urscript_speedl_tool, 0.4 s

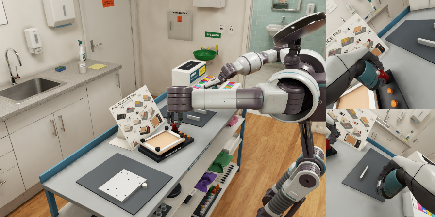R 314 859 1887, 0 100 -1, -83 0 56, 24, tips 21 35 153, 30 80 155, 6 80 154. L 54 936 1668, -1 100 0, 69 0 -72, 27, tips 21 -35 153, 33 -83 154, 9 -83 154. Base. Camera 1023, -1 44 90, 100 3 0

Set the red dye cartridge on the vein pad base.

speedl(in_tool([0.000, 0.000, 0.000, 0.00, 0.00, 0.00]), a=5) # right
rq_move(202) # right
set_thumb([0.000, 0.000, 0.000]) # right
set_index([0.000, 0.000, 0.000]) # right
set_middle([0.000, 0.000, 0.000]) # right
speedl(in_tool([-0.001, -0.001, 0.015, 0.00, 0.00, 0.00]), a=5) # left
rq_move(229) # left
set_thumb([0.000, 0.000, 0.000]) # left
set_index([0.000, 0.000, 0.000]) # left
set_middle([0.000, 0.000, 0.000]) # left
set_base([0.000, 0.000, 0.000])
